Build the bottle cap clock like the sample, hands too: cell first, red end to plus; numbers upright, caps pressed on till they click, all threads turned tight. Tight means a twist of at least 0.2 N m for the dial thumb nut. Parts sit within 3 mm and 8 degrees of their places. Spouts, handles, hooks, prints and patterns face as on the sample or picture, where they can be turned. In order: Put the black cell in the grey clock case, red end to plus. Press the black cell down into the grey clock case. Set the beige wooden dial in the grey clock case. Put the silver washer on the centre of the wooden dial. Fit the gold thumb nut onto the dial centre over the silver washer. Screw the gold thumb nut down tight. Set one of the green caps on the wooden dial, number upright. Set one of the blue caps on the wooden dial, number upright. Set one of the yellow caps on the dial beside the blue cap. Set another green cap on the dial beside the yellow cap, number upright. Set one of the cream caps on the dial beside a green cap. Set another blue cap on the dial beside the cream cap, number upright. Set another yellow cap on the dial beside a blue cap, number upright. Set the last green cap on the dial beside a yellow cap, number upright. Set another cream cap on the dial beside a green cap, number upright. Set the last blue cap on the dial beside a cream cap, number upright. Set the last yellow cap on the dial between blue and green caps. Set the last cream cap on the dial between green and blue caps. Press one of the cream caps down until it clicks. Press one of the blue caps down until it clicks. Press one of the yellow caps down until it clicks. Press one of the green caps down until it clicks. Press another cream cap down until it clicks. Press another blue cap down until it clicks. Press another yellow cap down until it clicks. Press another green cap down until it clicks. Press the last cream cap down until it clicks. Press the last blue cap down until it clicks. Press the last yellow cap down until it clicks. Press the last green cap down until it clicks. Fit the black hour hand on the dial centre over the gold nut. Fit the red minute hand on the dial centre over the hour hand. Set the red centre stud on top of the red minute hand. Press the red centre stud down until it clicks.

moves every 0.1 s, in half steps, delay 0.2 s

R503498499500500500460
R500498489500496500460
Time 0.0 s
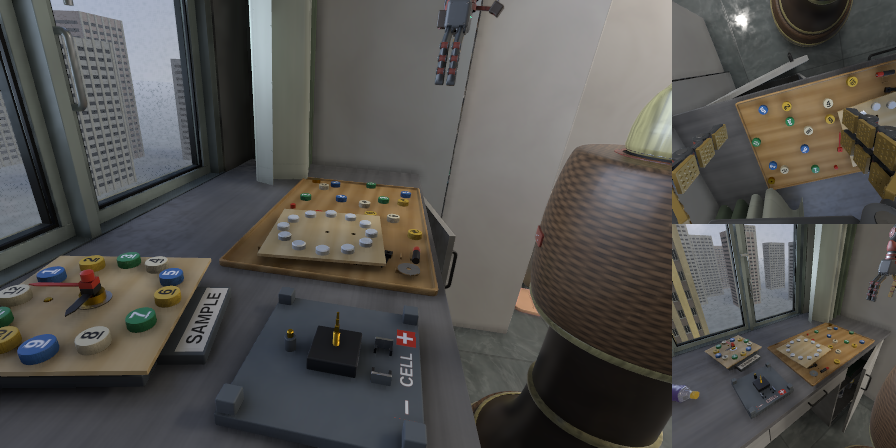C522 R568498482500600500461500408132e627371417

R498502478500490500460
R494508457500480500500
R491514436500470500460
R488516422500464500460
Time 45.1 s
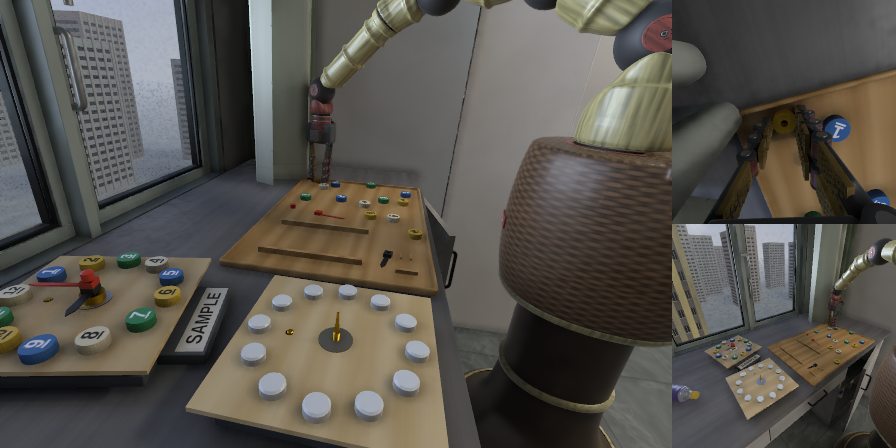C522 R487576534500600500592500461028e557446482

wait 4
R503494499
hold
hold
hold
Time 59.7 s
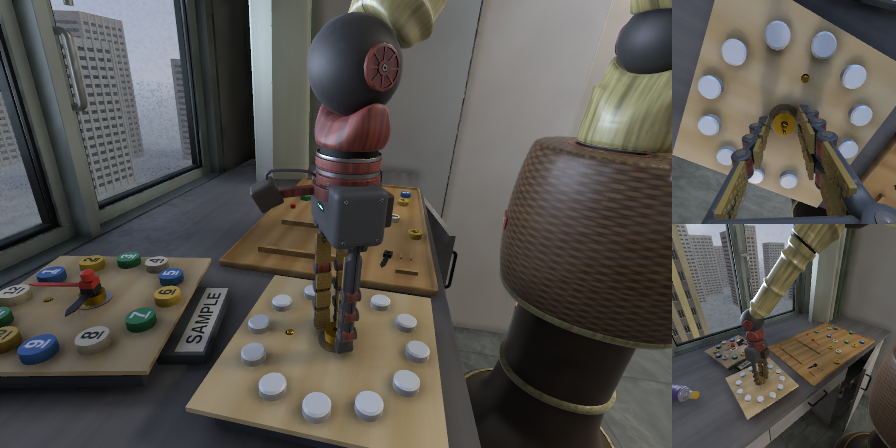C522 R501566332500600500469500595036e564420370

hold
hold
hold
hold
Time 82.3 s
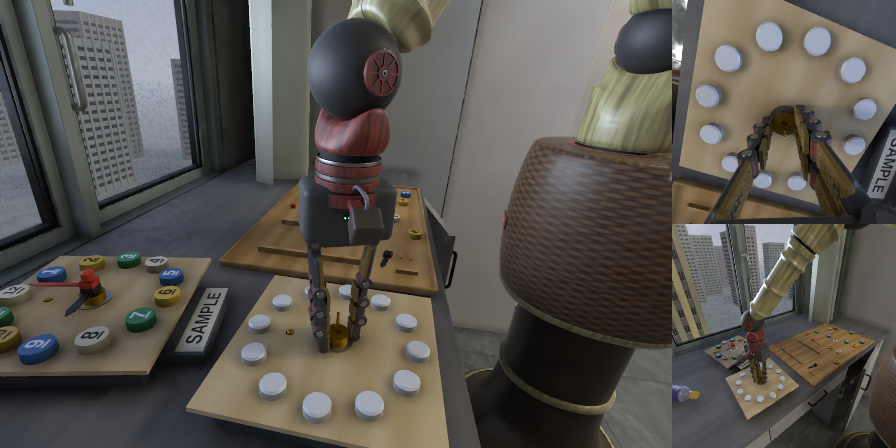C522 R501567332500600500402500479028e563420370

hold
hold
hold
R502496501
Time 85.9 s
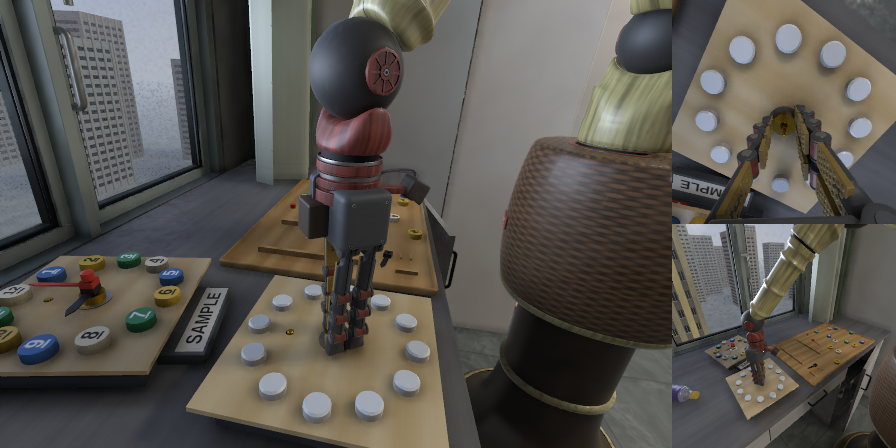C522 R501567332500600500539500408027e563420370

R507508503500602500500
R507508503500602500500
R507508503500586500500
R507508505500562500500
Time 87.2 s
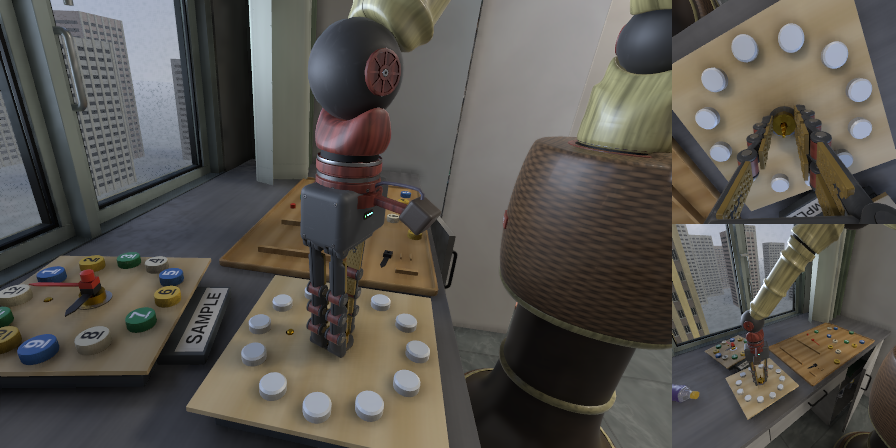C522 R501567332500600500444500417027e563420370

hold
hold
hold
hold
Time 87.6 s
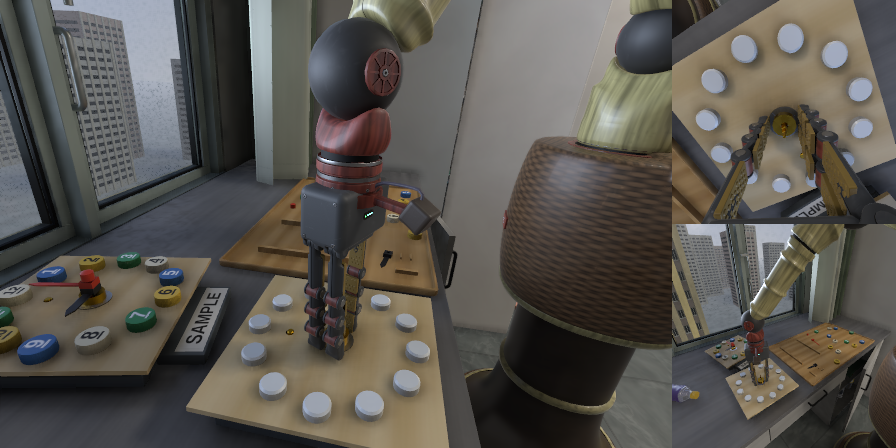C522 R502567332500600500442500418036e563420370

R501494503
R501492503500500500464
hold
hold
hold
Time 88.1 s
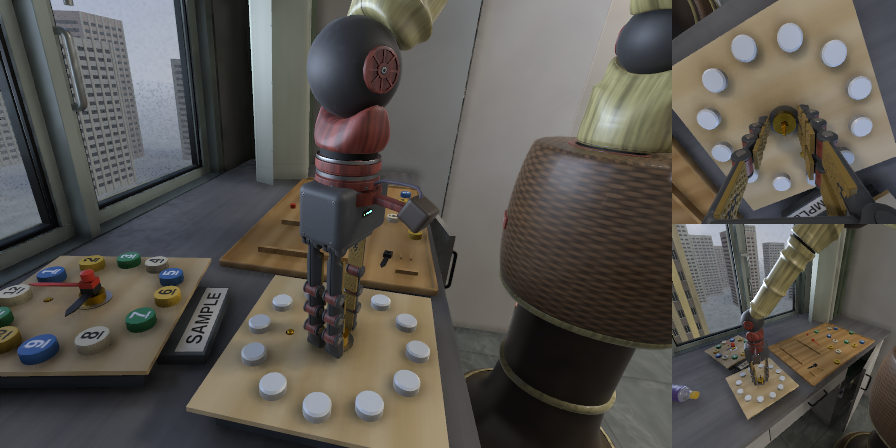C522 R501566332500600500442500418036e563420370

hold
hold
hold
hold
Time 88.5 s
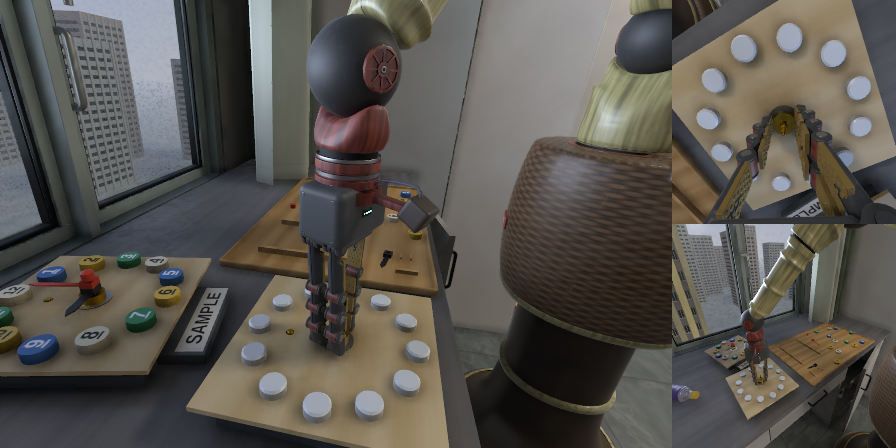C522 R501566332500600500442500418028e563419370

hold
hold
hold
hold
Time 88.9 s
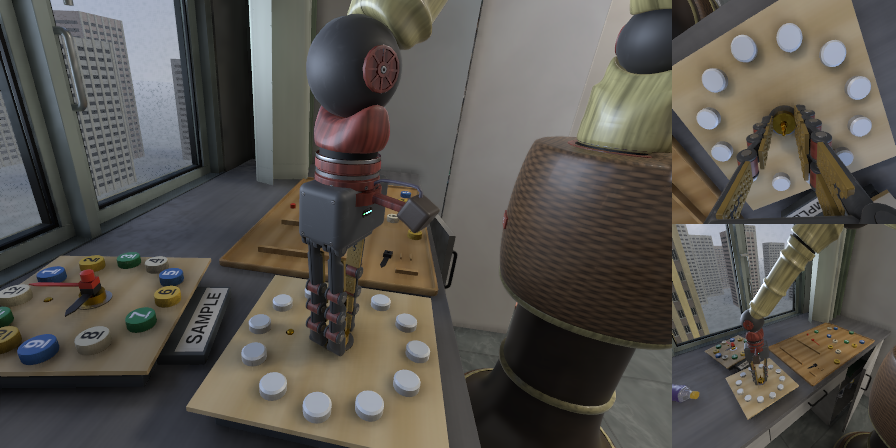C522 R501566332500600500442500418027e563419370

R506502502500518500500
R506508502500536500500
R507508503500548500500
R507508503500548500500
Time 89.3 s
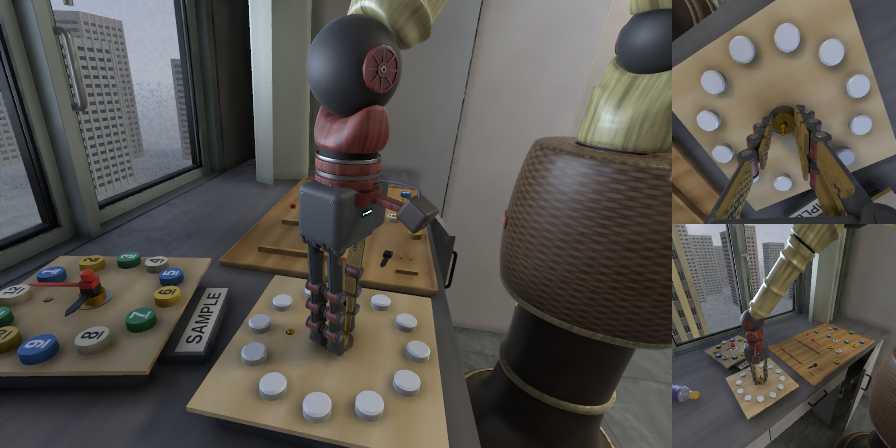C522 R501566332500600500438500422027e563420370

R506508502500534500500
R505508504501520498500
hold
hold
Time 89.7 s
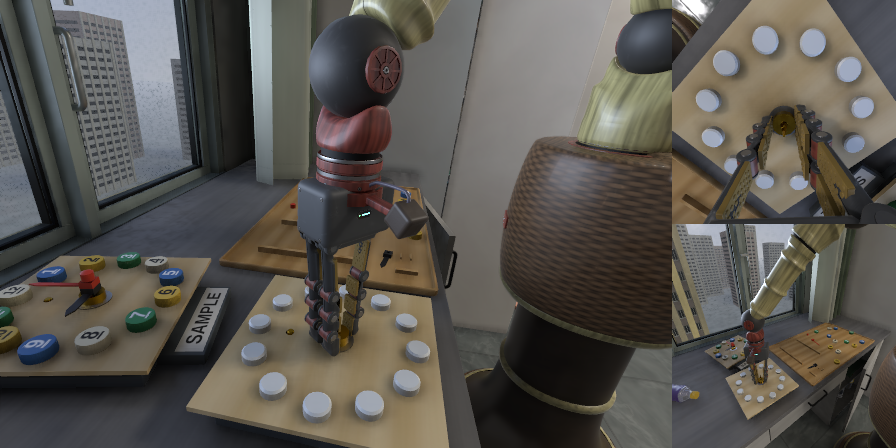C522 R501566332500600500422500437028e563420370

R506502502500504500500
R504498501500496500510
R504496501
hold
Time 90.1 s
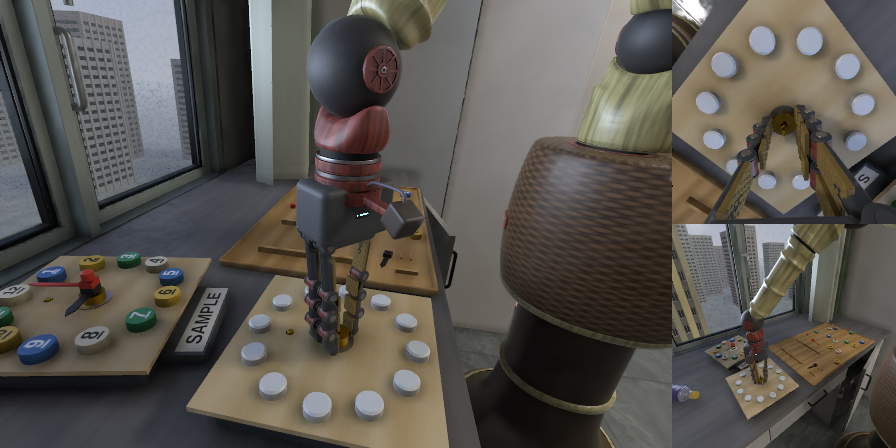C522 R501566332500600500421500439027e563420370

hold
hold
hold
hold
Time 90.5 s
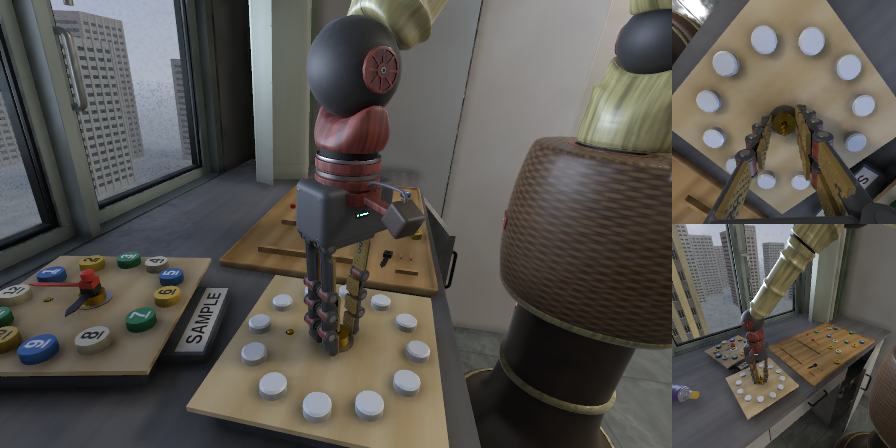C522 R501566332500600500422500438032e563420370

hold
R502482501
R502466501500500500503
R502444505
R505434515500502500500
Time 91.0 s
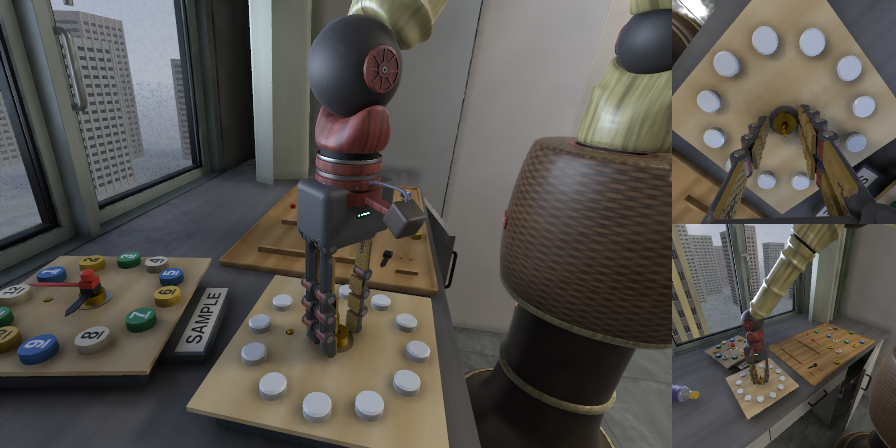C522 R502566332500600500422500438038e563419371

R508436540500504500500
R514452568500506500500
R518474594500508500500
R519490607500510500500
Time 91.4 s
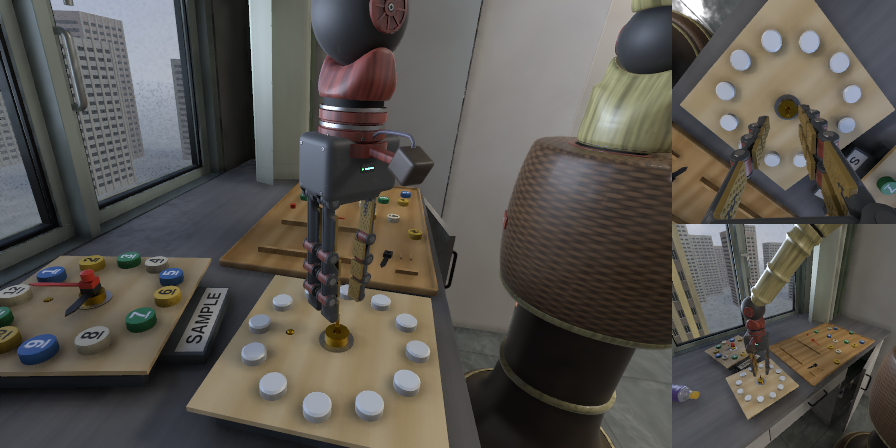C522 R502554335500600500421500439038e567411375

R521500614501512498500
R521502614503512499500
R521504614503510499500
R521506614502510501500
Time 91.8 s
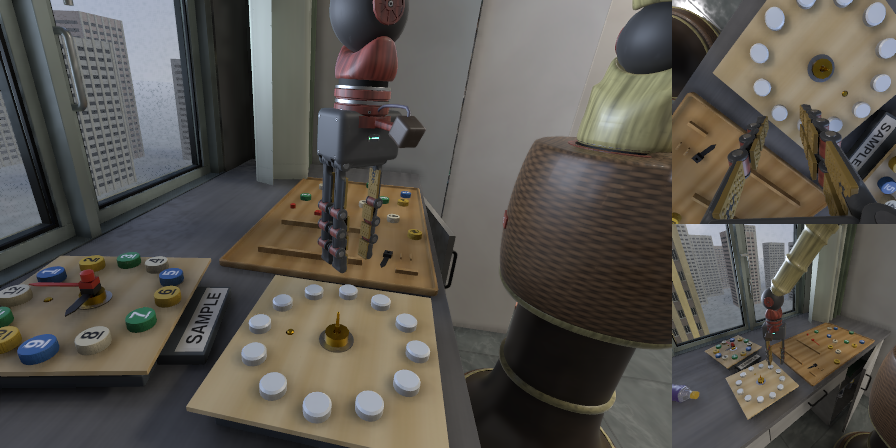C522 R505551356500600499417500444041e570403386

R521504614502510501500
R521504614502510501500
R519502613502510501500
R521504614501510498500
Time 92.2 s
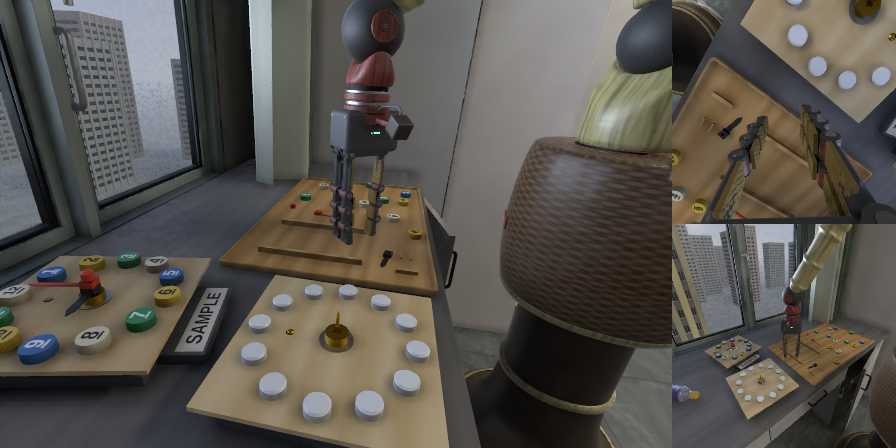C522 R509553380500600499413500451041e571400398

R521506614503510499500
R519504613502510501500
R519504613502510501500
R519504613502510501500
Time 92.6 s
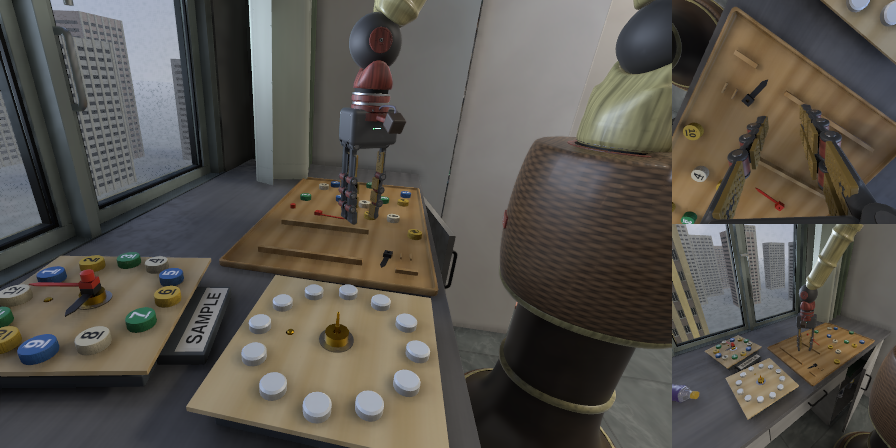C522 R513554403500600499410500457041e572398410

R521506614503510499500
R521504614503510499500
R518504615502510501500
R518504615502510501500
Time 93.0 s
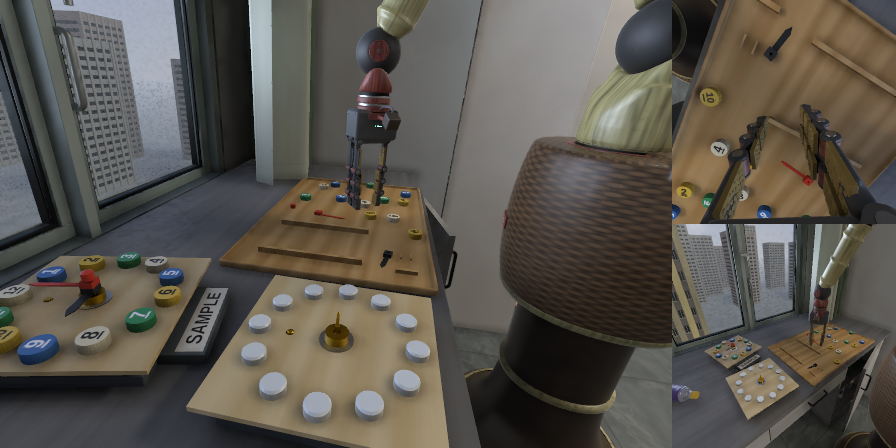C522 R517556426500600499407500464041e573398423

R518504615502512501500
R518504615502512501500
R519504613503510499500
R519504613503510499500
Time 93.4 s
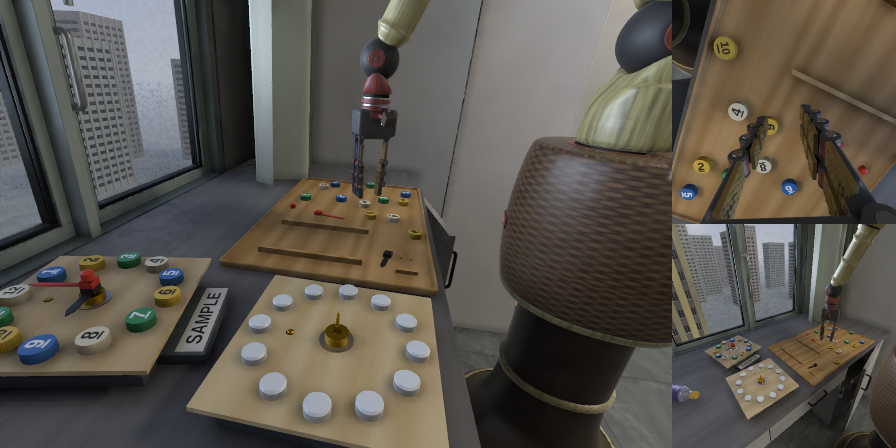C522 R520557450500600499404500471041e574399436

R516504614502510501500
R518504615502510501500
R518504615503510499500
R518504615503510499500
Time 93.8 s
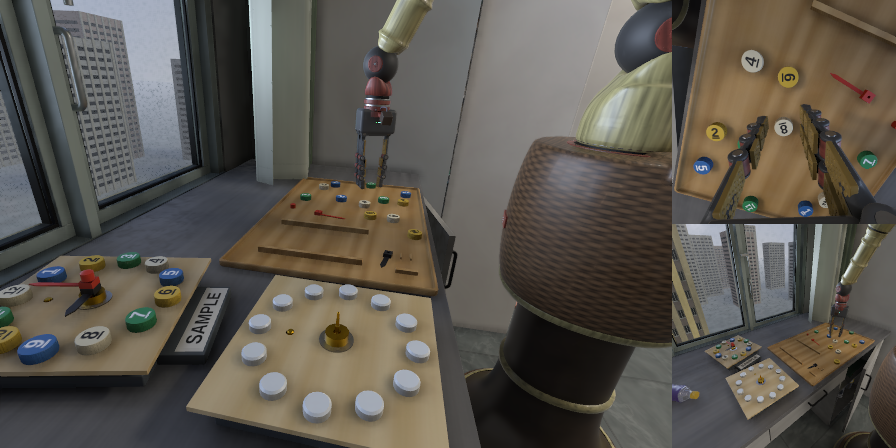C522 R524559473500600499402500478041e576401449

R518506615502510501500
R518504615502510501500
R516506614502510501500
R517510608503510499500
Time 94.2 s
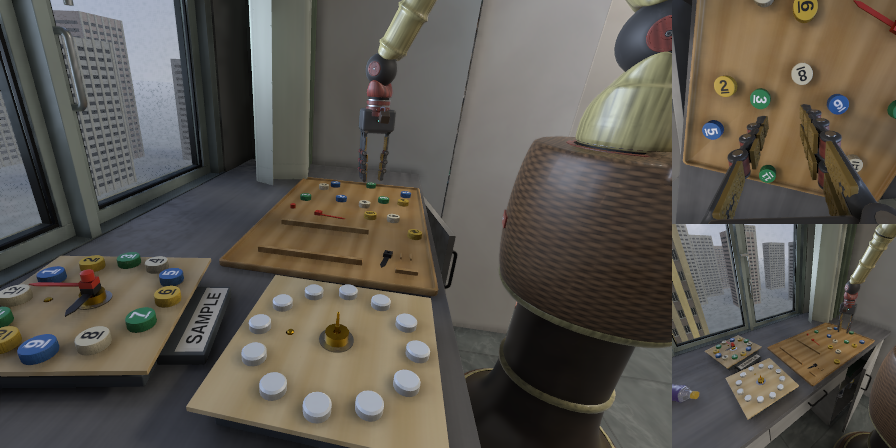C522 R528561497500600499401500485041e578405462

R516518595503510499500
R512522576503508499500
R508524549
R504520523
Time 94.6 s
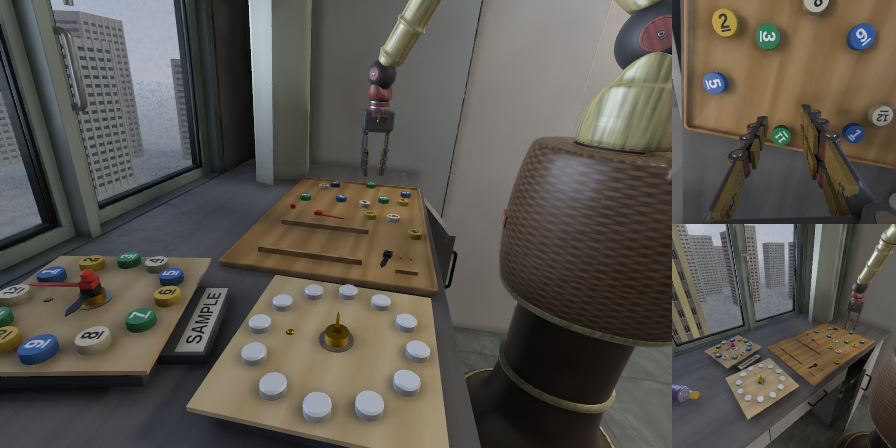C522 R531563519500600499400500493041e580412475

R500510504
hold
hold
hold
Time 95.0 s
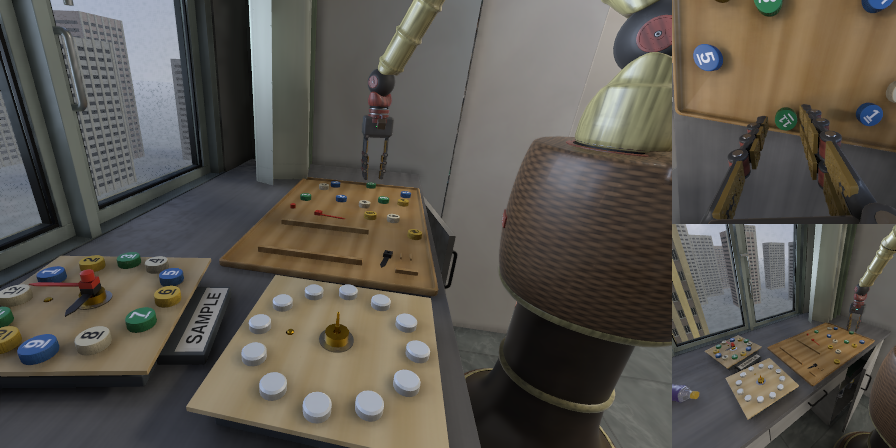C522 R533568526501600499400501494041e579417479

hold
hold
R499496497
R498496495
hold
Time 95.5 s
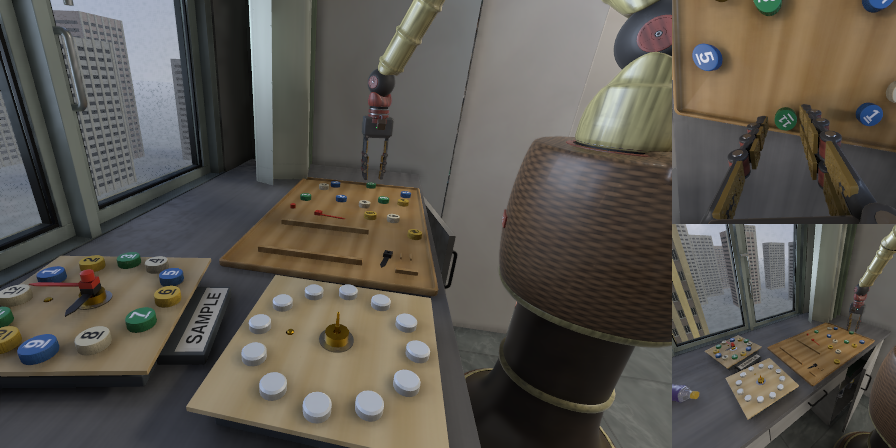C522 R532568526501600500400501494041e579417479

hold
hold
R501512498
R500528500
R501536498
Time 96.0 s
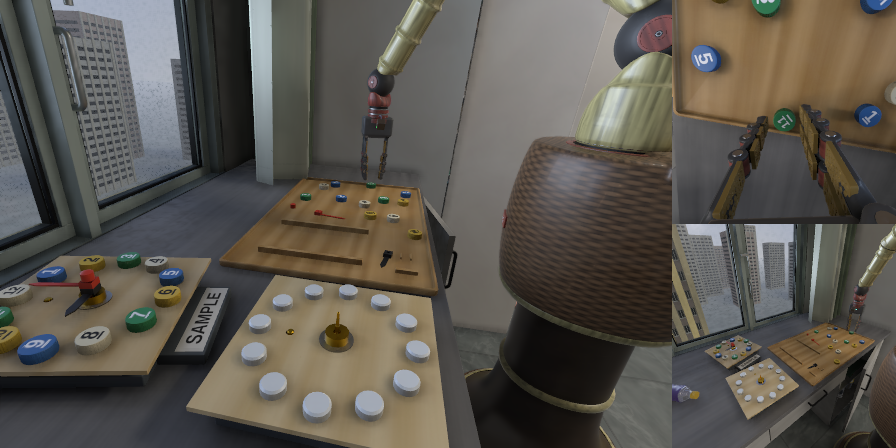C522 R532568526501600500400501494041e579417479

R501530498
R501516496
hold
R501496498
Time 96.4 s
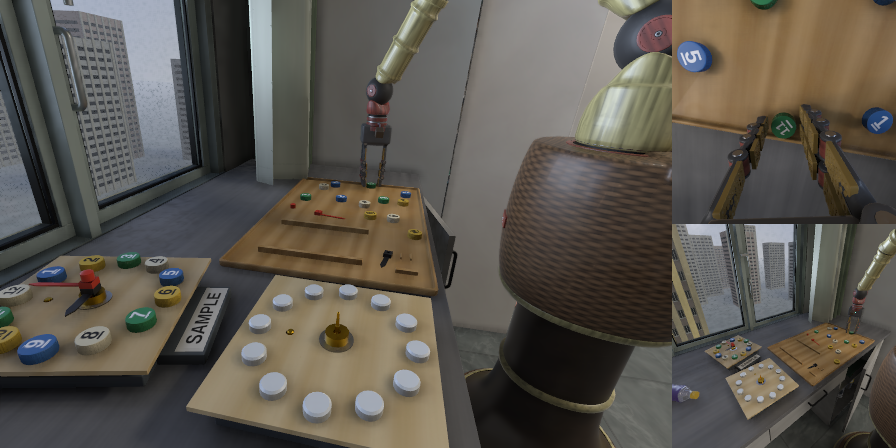C522 R532575526501600500400501494041e577421481

R501496498500500500488
R501498498
hold
hold
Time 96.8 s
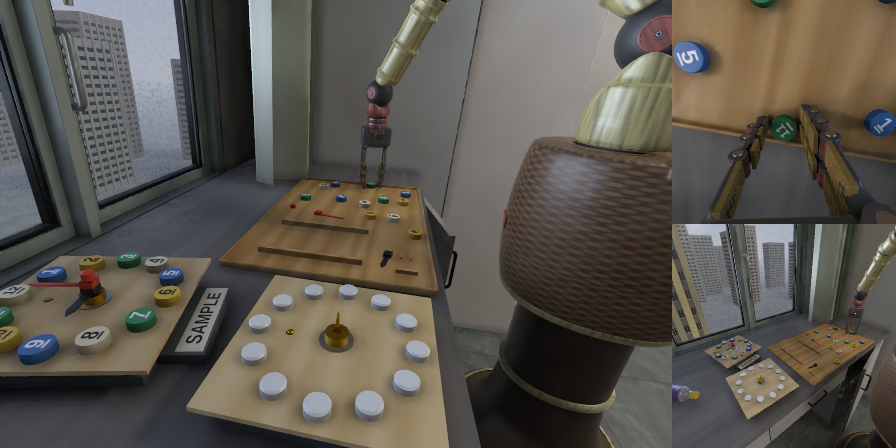C522 R532576526501600500400501494041e577422481

hold
hold
hold
hold
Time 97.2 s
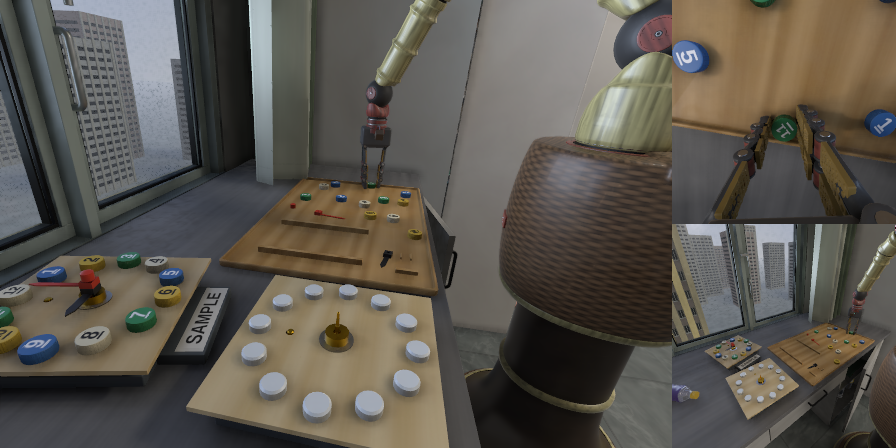C522 R532576526501600500400501494032e577422481

R501482496
R499466491
R494450472502494501500
R488448444500488500500
R480456416500478500500
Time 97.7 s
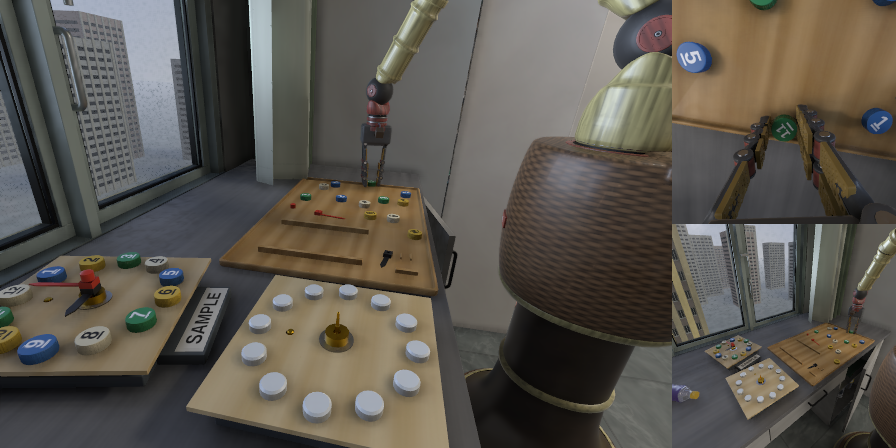C522 R531573526501600500400500494032e578420480

R475470397498468499500
R472484387498464499500
R472490387498462499500
R474492388498462499500
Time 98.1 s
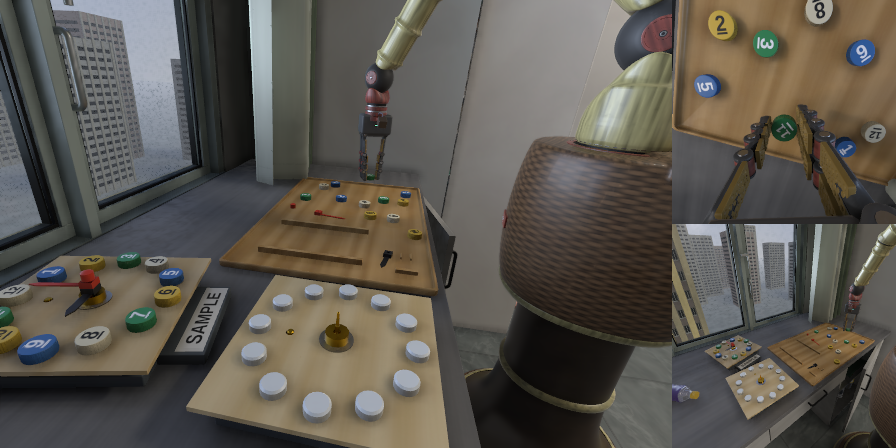C522 R528565510500600500402500480032e577411470

R472492387499462502500
R472492387499462502500
R472492387497462501500
R472492387497462501500
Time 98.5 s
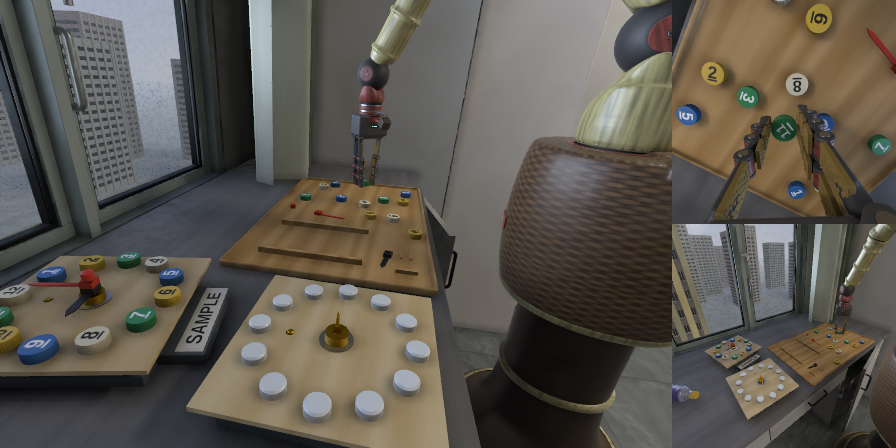C522 R521563487501600501411501454032e573407457

R472492387497464501500
R474492388498462499500
R473492390498462499500
R473492390497462501500
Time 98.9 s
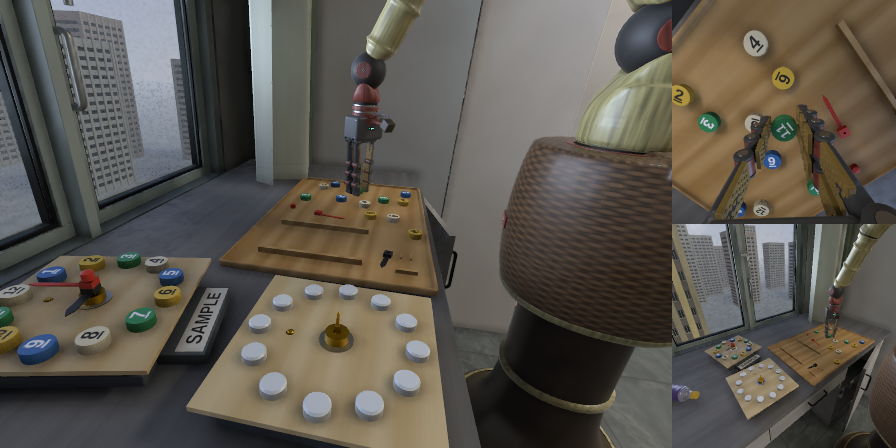C522 R515562464500600501426501432032e570405444

R471492389497464501500
R471492389497464501500
R471492389498462499500
R473492390497462501500
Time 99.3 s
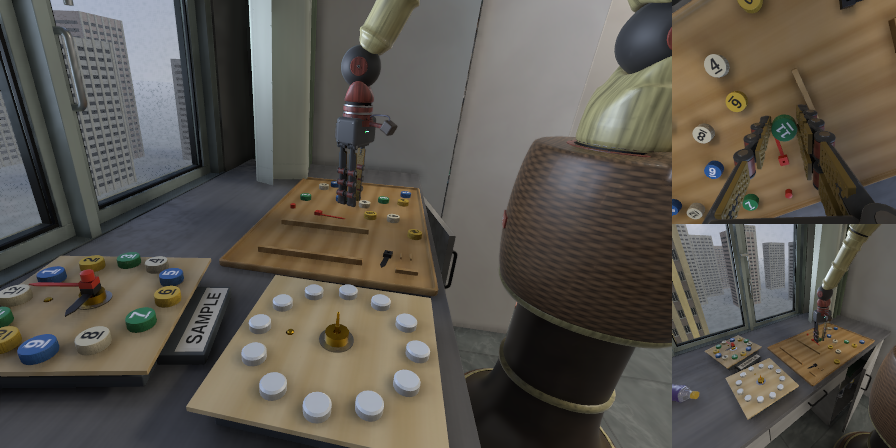C522 R509561441500600501447501415032e567404430

R473492390497462501500
R473492390497462501500
R471492389498462499500
R470492388497462501500
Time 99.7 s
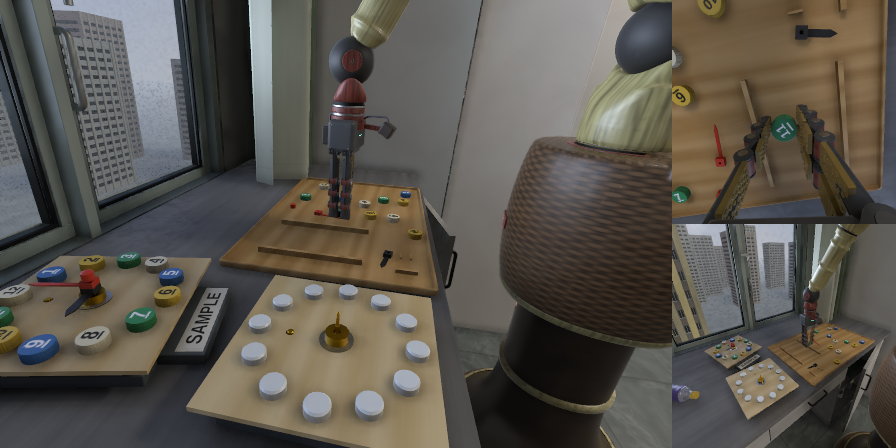C522 R503560418500600501472501404032e564405418

R471492389497462501500
R471490389497464501500
R471490389498464499500
R471492389500462500500
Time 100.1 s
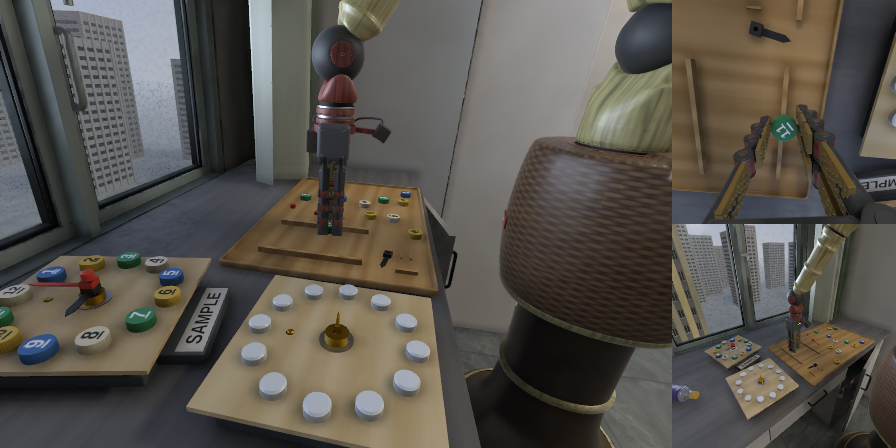C522 R497559394500600501499501400032e562407405

R473492390499462502500
R473490390497462501500
R473490390497462501500
R471492389497462501500
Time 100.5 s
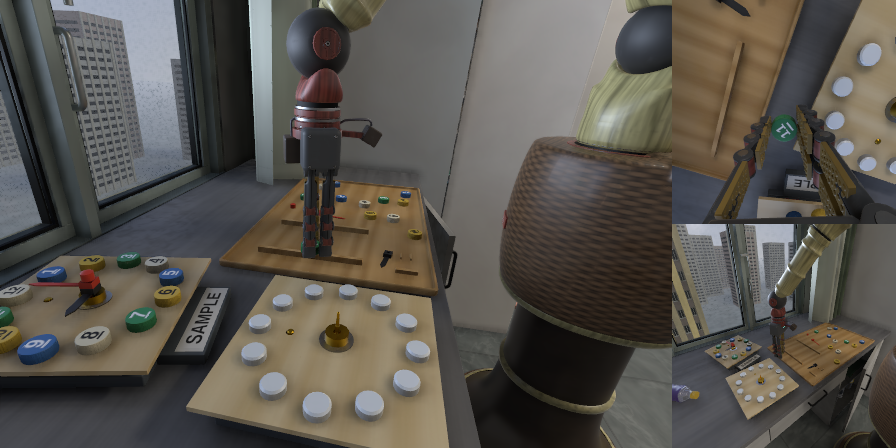C522 R491558371500600501525501403032e560412392

R473492390497464501500
R473492390497464501500
R474496393497464501500
R477504407499468502500
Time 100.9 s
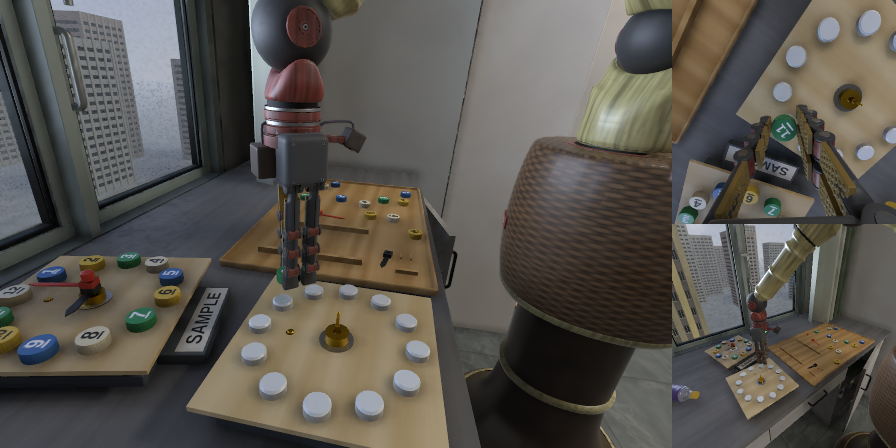C522 R485557348500600501550501413032e558418381

R481512423499474502500
R489518452497484501500
R496518477
R500510494
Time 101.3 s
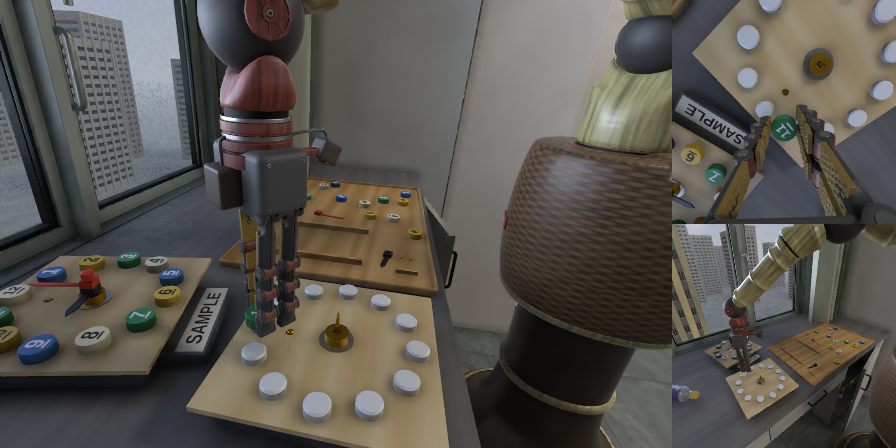C522 R480559328500600501568501427032e555428370

hold
R504496501500500500500
hold
hold
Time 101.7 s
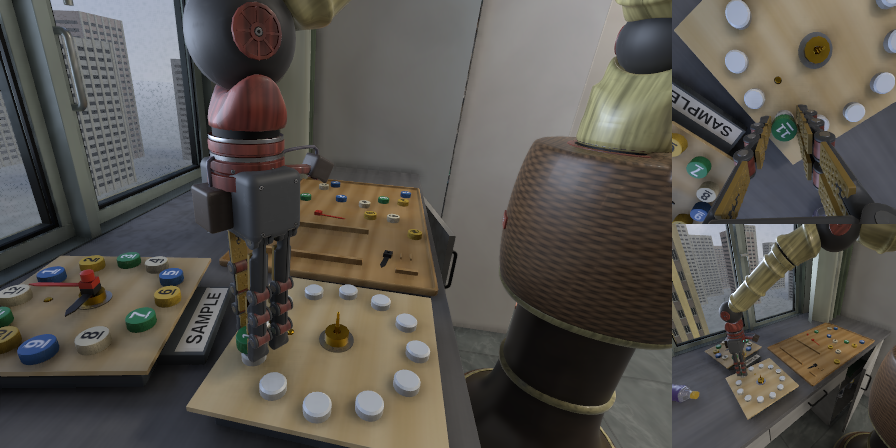C522 R479562325500600500570500429032e554431369

hold
hold
R503496503
R504494506
hold
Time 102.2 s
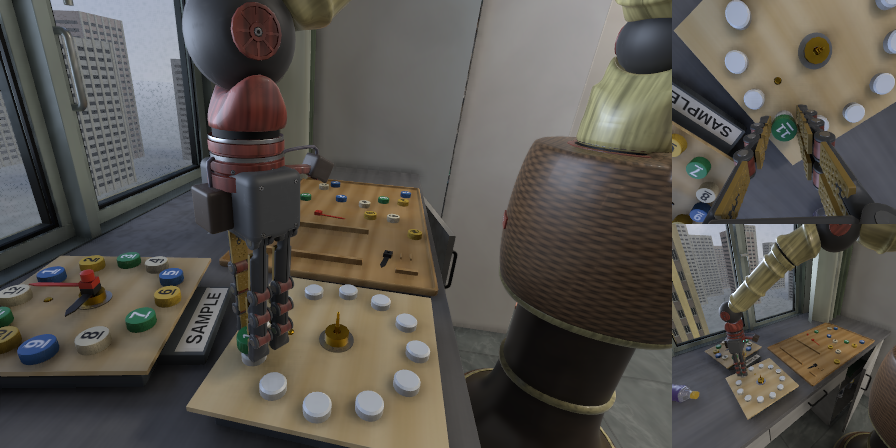C522 R479562325500600500570500429032e554431368

hold
hold
hold
R504506500
R504516500500498500500
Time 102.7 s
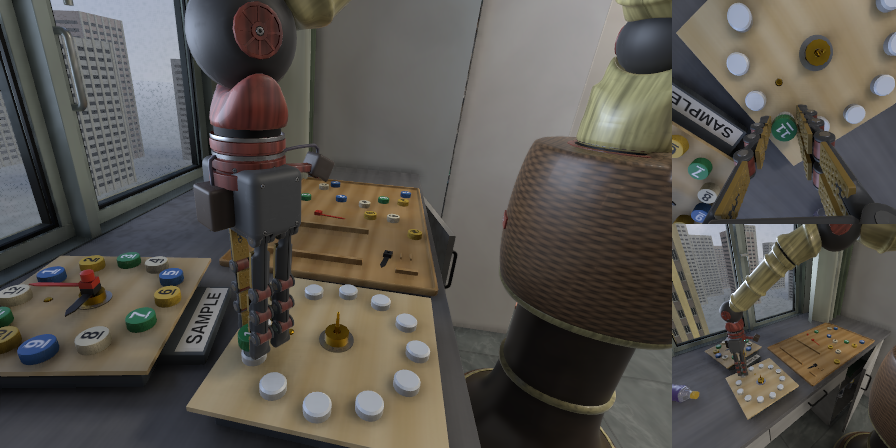C522 R479562325500600500570500429032e554431369

R504522500
R502516501500498500510
R502506501
R504498501499500502500
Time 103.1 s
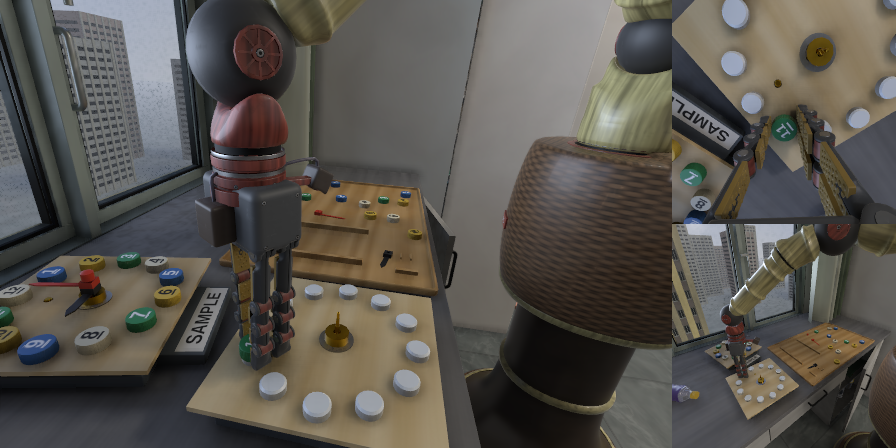C522 R479566325500600500571500430032e554433368

R504496501
hold
hold
hold
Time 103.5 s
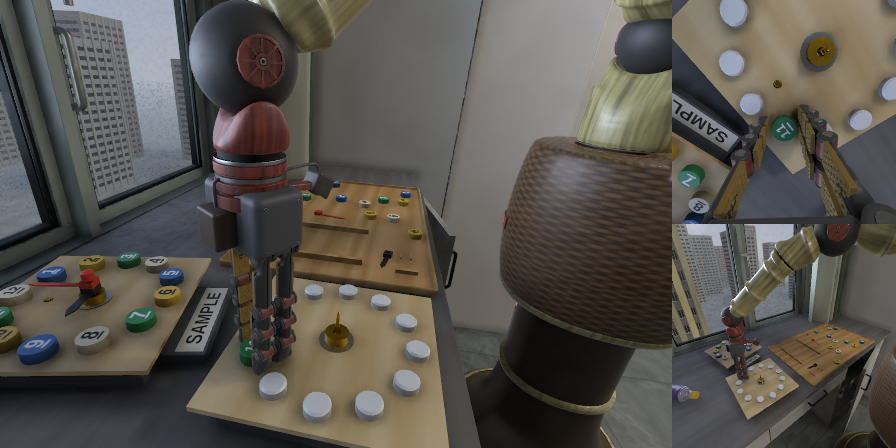C522 R479566325500600500571500430039e554434368

hold
R503480503
R503464508
R505450530500498500500
R511452558500496500500
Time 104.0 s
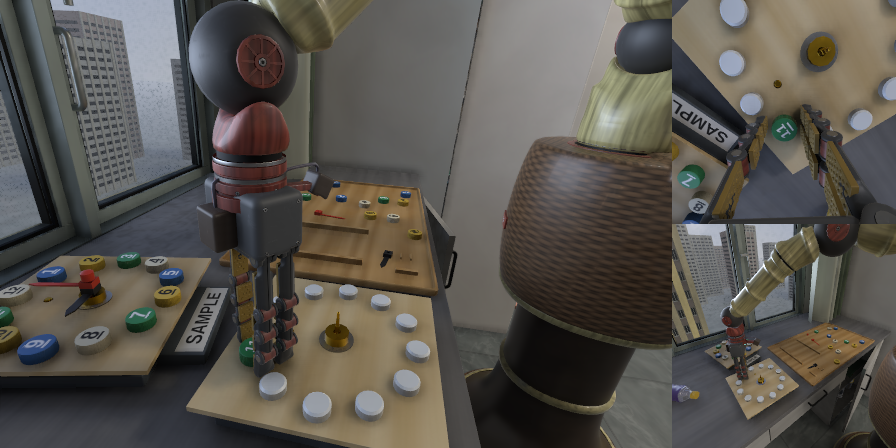C522 R479566325500600500571500430042e554433368

R513464590500492500500
R514478609500488500500
R515492618501486498500
R515498618501486498500
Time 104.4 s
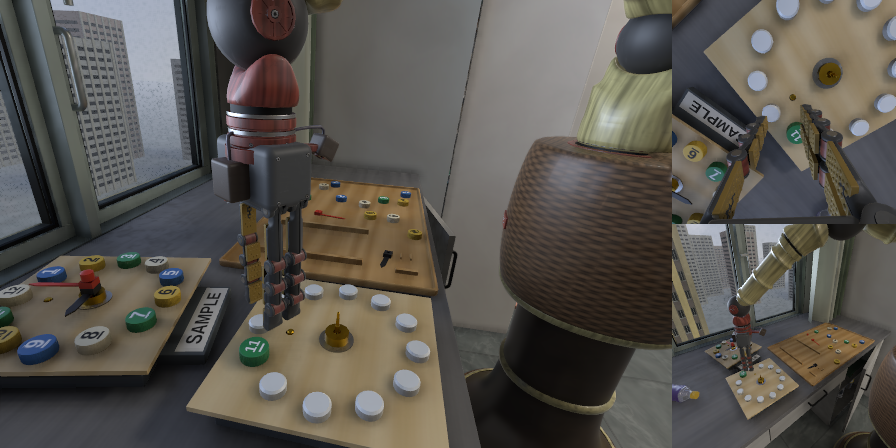C522 R480557336499600500573500432042e556423375

R517502619502488501500
R517500619502488501500
R517500619502486501500
R515500618500486500500
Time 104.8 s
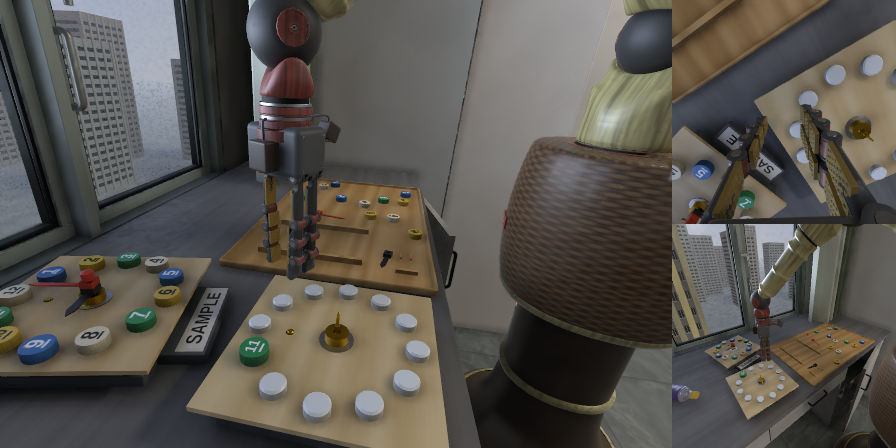C522 R483557360500600500579500439042e557416388

R515500618501488498500
R515500618503488499500
R515500618502486501500
R517502619502486501500
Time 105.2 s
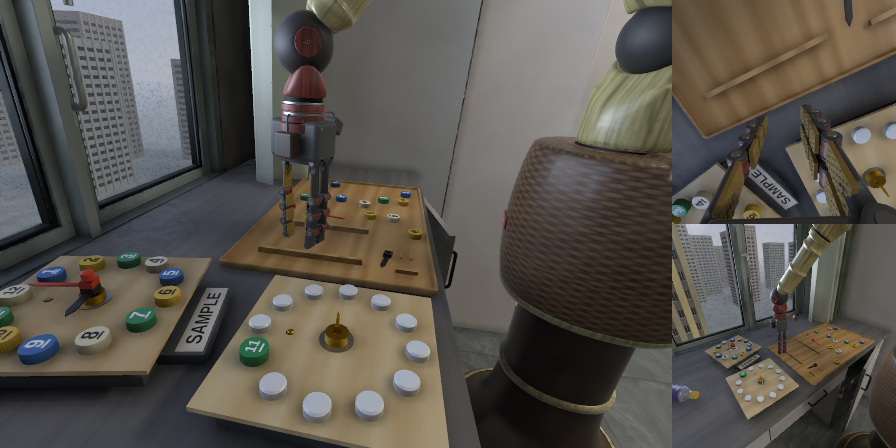C522 R486558385500600499585500447042e558412401

R515500618502488501500
R515500618502488501500
R515500618502486501500
R517500619502486501500
